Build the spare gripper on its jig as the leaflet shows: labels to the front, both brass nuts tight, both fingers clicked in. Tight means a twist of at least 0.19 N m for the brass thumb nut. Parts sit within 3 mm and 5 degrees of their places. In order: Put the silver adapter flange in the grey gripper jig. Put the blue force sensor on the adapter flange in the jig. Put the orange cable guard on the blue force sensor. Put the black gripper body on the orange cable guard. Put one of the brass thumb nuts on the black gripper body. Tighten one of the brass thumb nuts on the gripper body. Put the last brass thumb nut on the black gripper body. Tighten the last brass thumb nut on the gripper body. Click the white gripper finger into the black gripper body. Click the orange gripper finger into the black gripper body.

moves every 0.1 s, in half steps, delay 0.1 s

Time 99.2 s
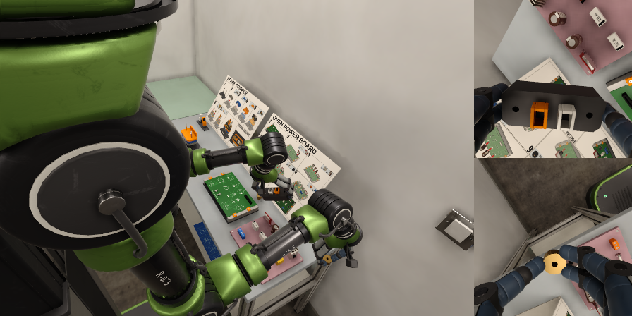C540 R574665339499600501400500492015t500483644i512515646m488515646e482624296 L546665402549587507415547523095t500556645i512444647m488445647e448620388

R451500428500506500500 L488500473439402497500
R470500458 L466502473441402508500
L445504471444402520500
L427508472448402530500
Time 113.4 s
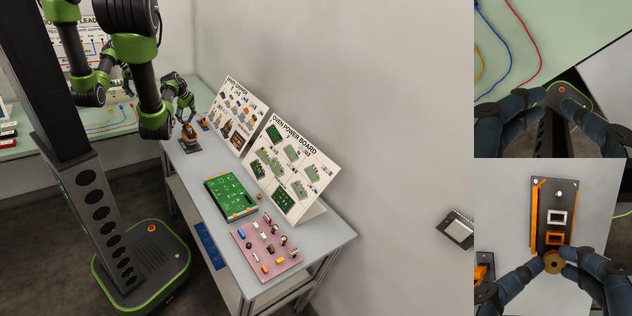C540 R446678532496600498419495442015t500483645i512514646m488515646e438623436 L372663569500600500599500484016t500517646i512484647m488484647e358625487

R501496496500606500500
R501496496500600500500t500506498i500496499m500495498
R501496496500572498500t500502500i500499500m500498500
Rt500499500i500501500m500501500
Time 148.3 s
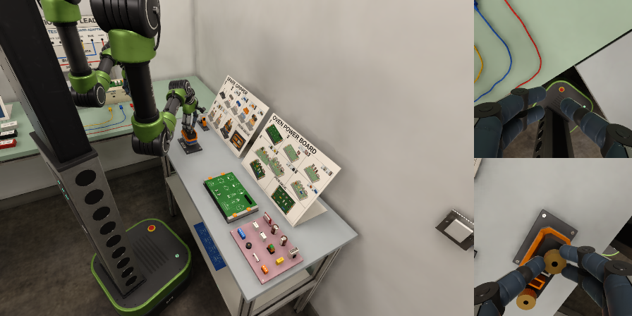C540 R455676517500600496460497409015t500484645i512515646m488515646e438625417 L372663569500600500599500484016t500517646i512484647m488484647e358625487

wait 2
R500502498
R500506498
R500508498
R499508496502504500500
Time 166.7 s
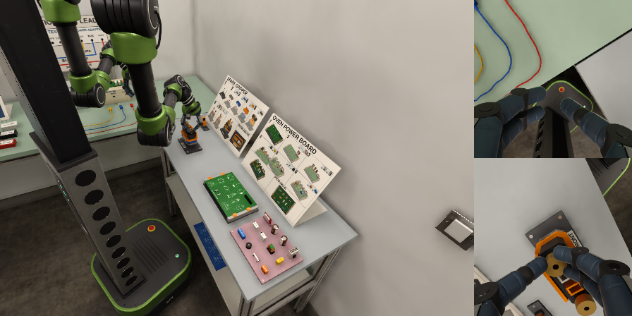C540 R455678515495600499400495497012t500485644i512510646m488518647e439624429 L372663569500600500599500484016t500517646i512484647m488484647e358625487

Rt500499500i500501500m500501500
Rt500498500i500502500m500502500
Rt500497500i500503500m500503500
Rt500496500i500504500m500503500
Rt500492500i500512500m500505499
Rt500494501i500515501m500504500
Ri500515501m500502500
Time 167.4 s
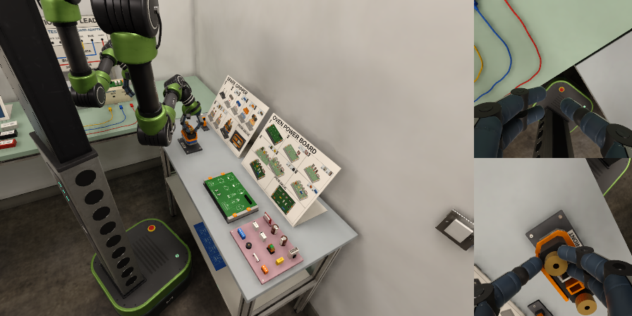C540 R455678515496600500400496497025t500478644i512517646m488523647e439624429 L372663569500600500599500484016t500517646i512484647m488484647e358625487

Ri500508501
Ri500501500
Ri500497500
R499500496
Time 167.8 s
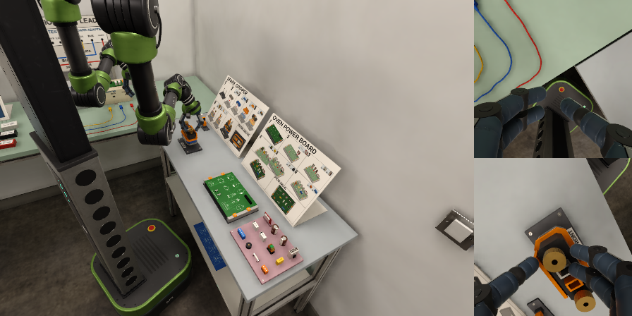C540 R455678516496600500400496497033t500476645i512526647m488524647e439624429 L372663569500600500599500484016t500517646i512484647m488484647e358625487

hold
hold
hold
R500484498 L518504499500506500500
R503468493500502500500 L543508502502512500500
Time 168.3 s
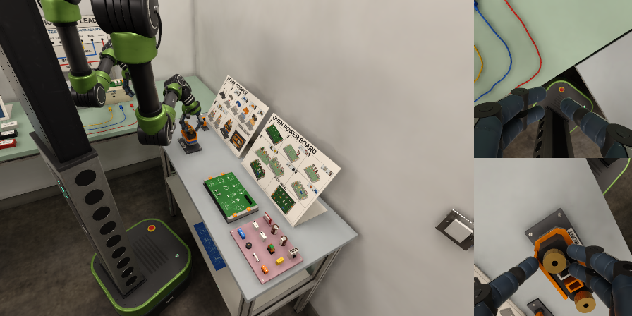C540 R455678516495600500400495497031t500476645i512524646m488524647e439624429 L372663569500600500599500484016t500517646i512484647m488484647e358625487

R525454474500508498500 L579518505502522502500
R549450449500516498500 L612526506502532502500
R574458425500524498500 L635530509502538502500
R592468408500530498500 L645532508502542500500
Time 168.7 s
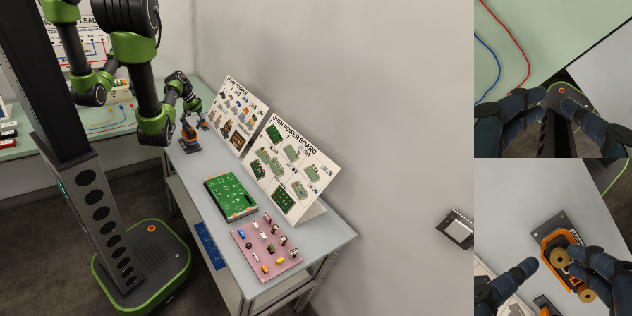C540 R458673513496600500400496501031t500476645i512524646m488524647e439625427 L382665570499600500597501474016t500517646i512484647m488484647e357625490

R601478399500532498500 L649534509504544499500
R604480396497534496500 L649534509502544500500
R604482396497534496500 L649534509502544500500
R604482396497534496500 L649534509502544500500
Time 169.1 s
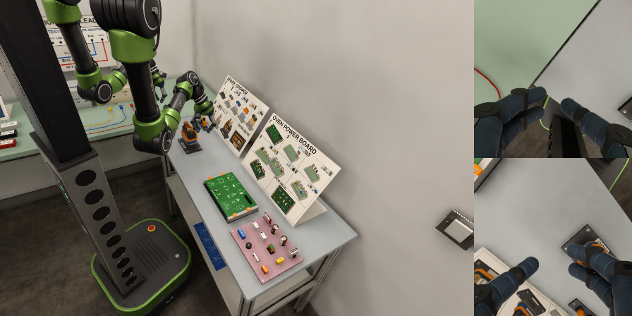C540 R474668498497600501402497518031t500476645i512524646m488524647e439625418 L406671572498600502588503452015t500517646i512484647m488484647e360625499

R602484395499534496500 L649534511502544502500
R602484395499534496500 L649534511502544502500
R602484397499534496500 L649534511502544502500
R599484401497532496500 L647532509502542500500
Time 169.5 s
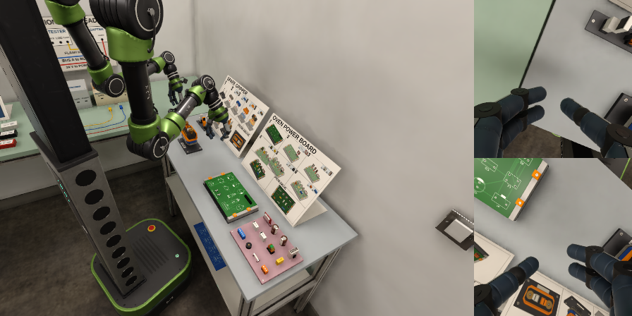C540 R491665482498600501407498536031t500476645i512524646m488524647e436625413 L430677575497600503573504432015t500517646i512484647m488484647e371622513

R583486417497526496500 L641532508502540500500
R562488437497520496500 L626530508502538500500
R537492462 L594524505502528500500
L557518502502518500500
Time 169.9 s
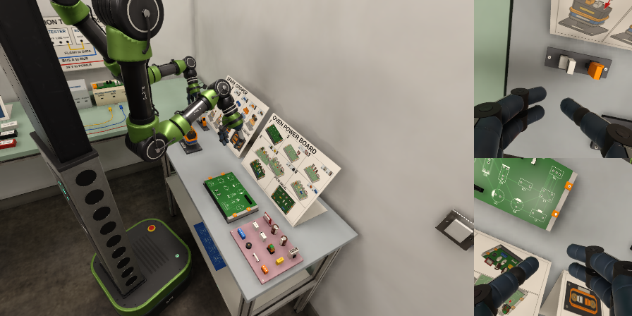C540 R505663468499600500414499551031t500476645i512524646m488524647e435625413 L453683577497600505556506417015t500517646i512484647m488484647e388614525

L526510500
R497498496 L508504499
hold
hold
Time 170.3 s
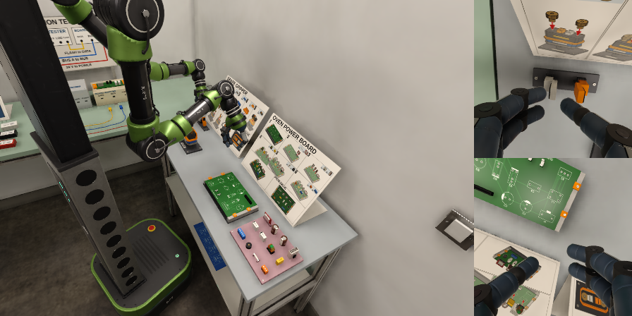C540 R508663466500600500415500553031t500476645i512524646m488524647e435625413 L461686577497600506549506413015t500517646i512484647m488484647e394609529

hold
hold
hold
hold
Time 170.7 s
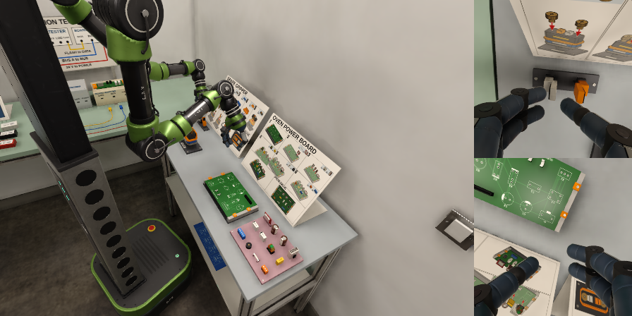C540 R508663466500600500415500553031t500476645i512524646m488524647e435625413 L461686577497600506549506413015t500517646i512484647m488484647e395609529

L496498501
hold
hold
hold
hold
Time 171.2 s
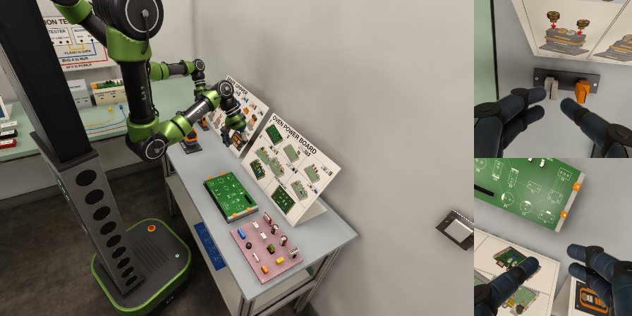C540 R508663466500600500415500553031t500476645i512524646m488524647e435625413 L460686578497600506549506413015t500517646i512484647m488484647e394609530

L500510498
L498520498
L498532498
L498534498
L498530498
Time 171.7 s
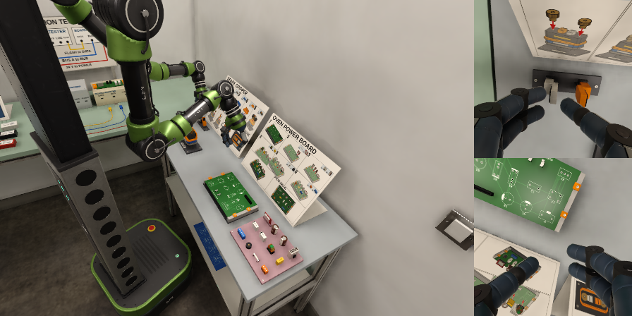C540 R508663466500600500415500553031t500476645i512524646m488524647e435625413 L461689578497600506549506413015t500517646i512484647m488484647e395608530

L498522498
L498512498
hold
hold
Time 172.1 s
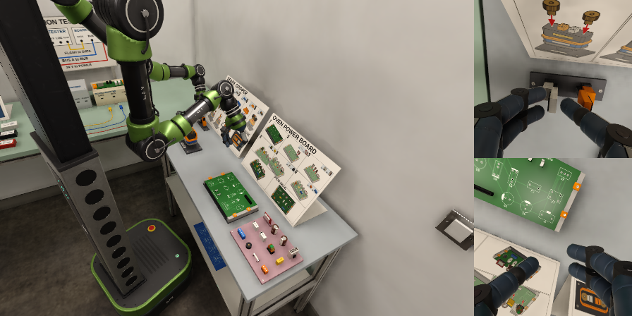C540 R508663466500600500415500553031t500476645i512524646m488524647e435625413 L461693578497600506549506413015t500517646i512484647m488484647e396607532

Lt500495500i500504500m500504500
Lt500494500i500505500m500505500
Lt500494500i500505500m500505500
Lt500494500i500505500m500505500
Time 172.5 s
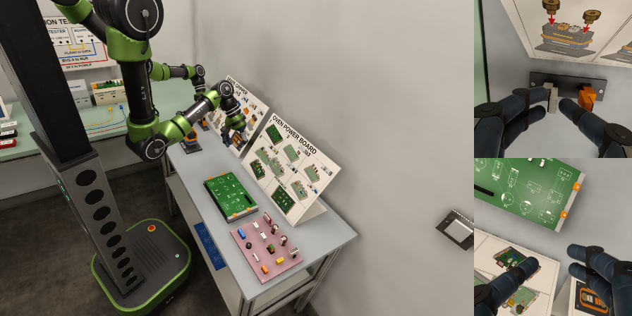C540 R508663466500600500415500553031t500476645i512524646m488524647e435625413 L460693578497600506549506413010t500514646i512487647m488486647e396607532

Lt500499500i500501500m500505500
Lt500497498i500502499m500502499
Lt500494497i500505498m500504498
Lt500490495i500507497m500505497
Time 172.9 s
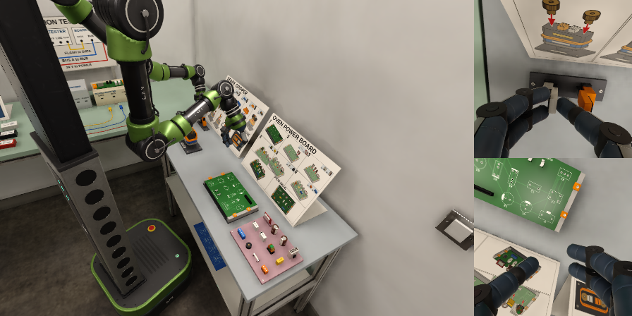C540 R508663466500600500415500553031t500476645i512524646m488524647e435625413 L460693578497600506549506413006t500512646i512488647m488489647e396607532

Lt500490496i500507497m500506497
Li500507497
hold
Lm500506498
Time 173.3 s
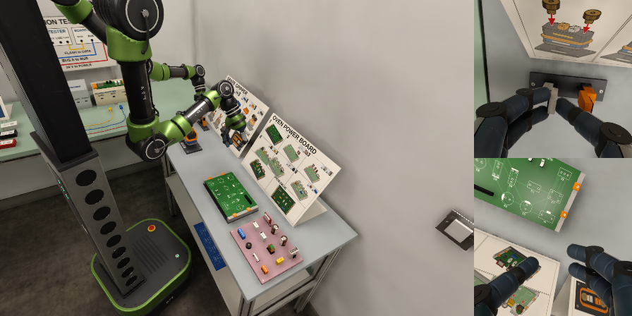C540 R508663466500600500415500553031t500476645i512524646m488524647e435625413 L460693578497600506549506413003t500510645i512489647m488489646e396607532

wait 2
L500496498
L500490498
L498484498
L498476498
L498468498
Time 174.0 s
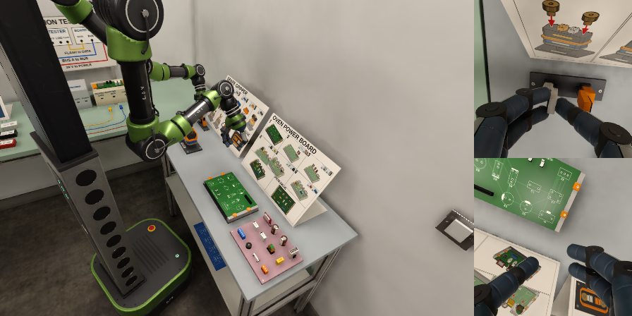C540 R508663466500600500415500553031t500476645i512524646m488524647e435625413 L461692578497600506549506413003t500510645i512489647m488489646e396607531

L498458498
L497438494
L496418486
L492408461
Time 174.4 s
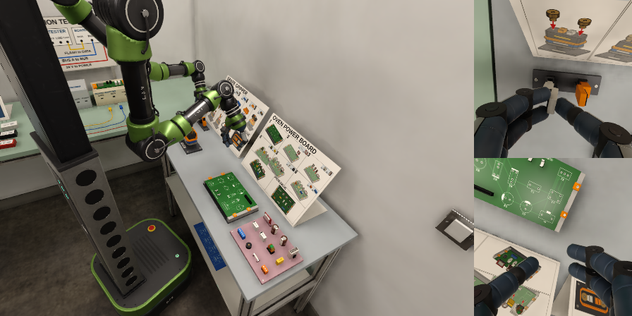C540 R508663466500600500415500553031t500476645i512524646m488524647e435625413 L460686578497600506549506413003t500510645i512489647m488489646e394609529

L488412431
L484428399
L481442380
L479454368
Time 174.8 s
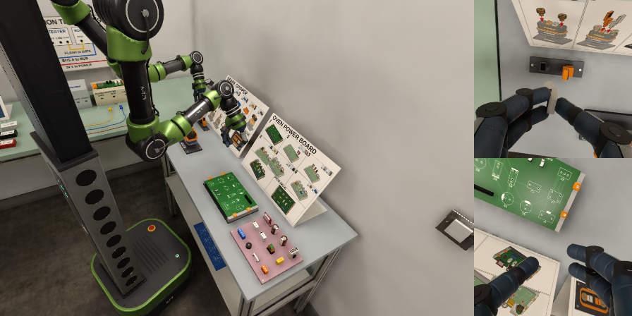C540 R508663466500600500415500553031t500476645i512524646m488524647e435625413 L459672569498600506549506413003t500510645i512489647m488489646e389615521

L479458364
L479460364
L479460364
L479462364
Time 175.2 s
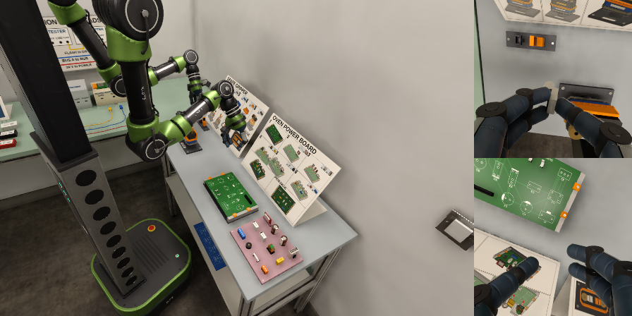C540 R508663466500600500415500553031t500476645i512524646m488524647e435625413 L457665548497600506549507413003t500510645i512489647m488489646e380621509

L479466368
L482476385
L485492409
L490510441t500493497i500508497m500507497
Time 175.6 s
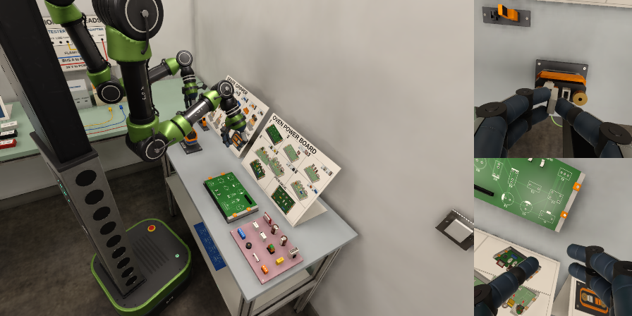C540 R508663466500600500415500553031t500476645i512524646m488524647e435625413 L454659526497600506549507413003t500510645i512489647m488489646e372624500

L493526467
L496528486
L497524494
L498514498t500495499i500506498m500505499
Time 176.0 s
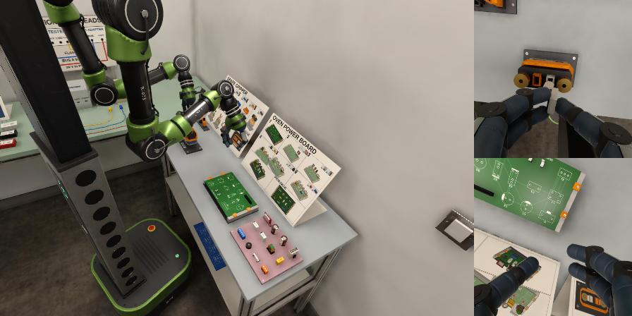C540 R508663466500600500415500553031t500476645i512524646m488524647e435625413 L453662519497600506549506413003t500510645i512489647m488489646e369624497

hold
Lt500495498m500505498
Li500505498
hold
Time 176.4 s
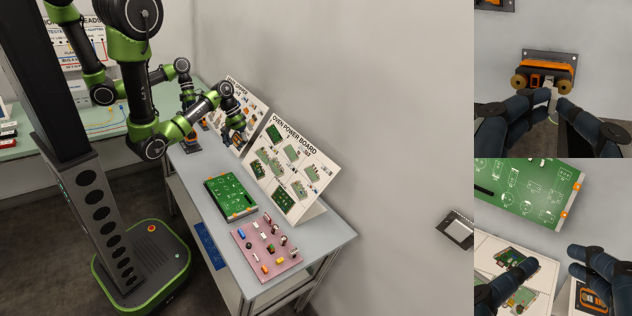C540 R508663466500600500415500553031t500476645i512524646m488524647e435625413 L453664519497600506549506413004t500511646i512490647m488489647e368624497

hold
L498502500500498500500
L498504498500494500500
L498508498502490502500
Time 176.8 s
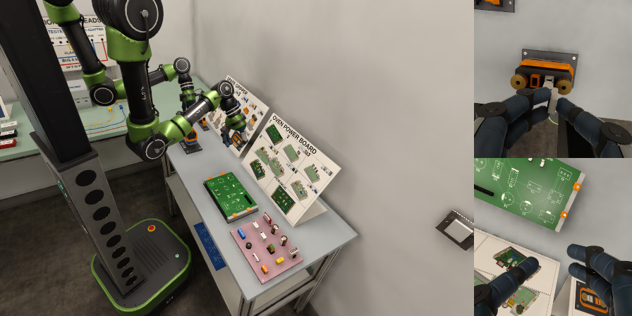C540 R508663466500600500415500553031t500476645i512524646m488524647e435625413 L453664519497600505549506413004t500511646i512489647m488490646e368624497

L498510498502488502500
L498510498502490502500
L498510498
L498510498500496500500
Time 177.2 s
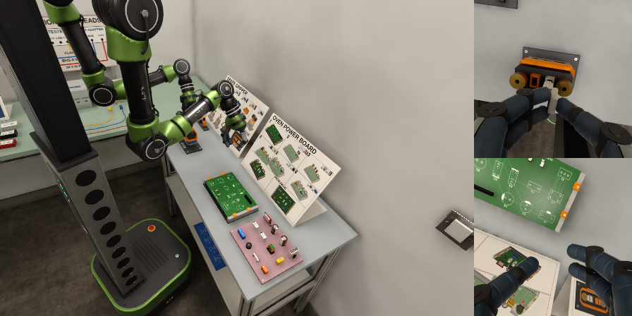C540 R508663466500600500415500553031t500476645i512524646m488524647e435625413 L453666519496600506554507416004t500511646i512489647m488490646e368624496

L498508498
L498506500
L498504500
hold
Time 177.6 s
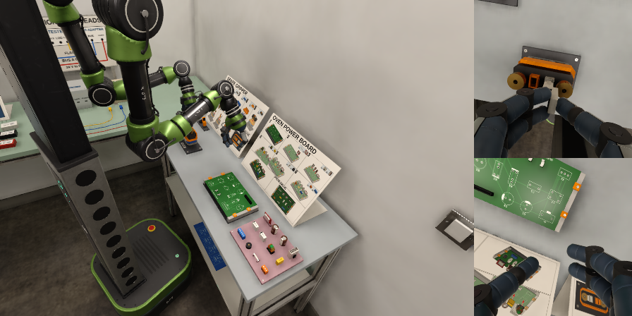C540 R508663466500600500415500553031t500476645i512524646m488524647e435625413 L453667519496600506555507417004t500511646i512490647m488490646e367625496

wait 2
L498500498
L498502498
L498506498
L498510498
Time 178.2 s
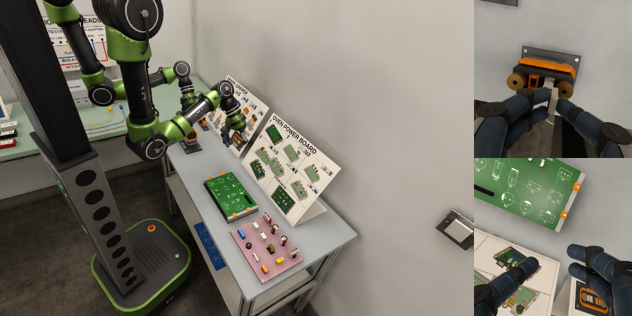C540 R508663466500600500415500553031t500476645i512524646m488524647e435625413 L453668519496600506556507417004t500511646i512490647m488490646e367625496

L498512498
L498512500
L498510500
hold
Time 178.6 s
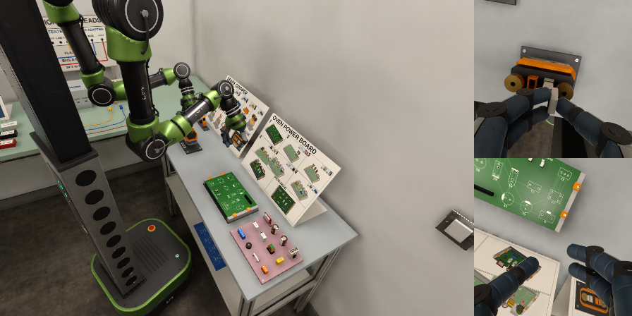C540 R508663466500600500415500553031t500476645i512524646m488524647e435625413 L453669519496600506556507417004t500510645i512490646m488490646e367625496

Lt500493497i500506497
Li500507497m500506498
Lt500492497
hold
hold
